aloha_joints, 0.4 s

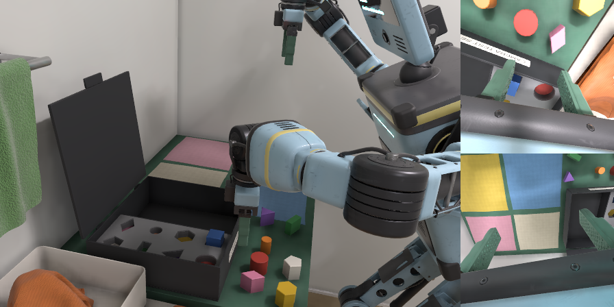R joints 161 32 -89 94 -50 109 -111, 405 -149 443, 0 0 -100, 0 100 0, 110. L joints 130 46 -104 108 96 -82 60, 492 223 129, 1 1 -100, 0 100 1, 60. Torso joints 396. Base. Camera 509 960 629, 3 -92 -40, -100 -6 6
[2.272, 0.805, -1.823, 1.882, 1.680, -1.438, 1.054, 0.54, 2.807, 0.566, -1.560, 1.641, -0.877, 1.909, -1.938, 1.00, 0.396, 0.000, 0.000, 0.000]

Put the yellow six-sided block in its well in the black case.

[2.286, 0.986, -1.830, 2.094, 1.648, -1.457, 1.233, 0.54, 2.807, 0.566, -1.560, 1.641, -0.877, 1.910, -1.938, 1.00, 0.396, 0.000, 0.000, 0.000]
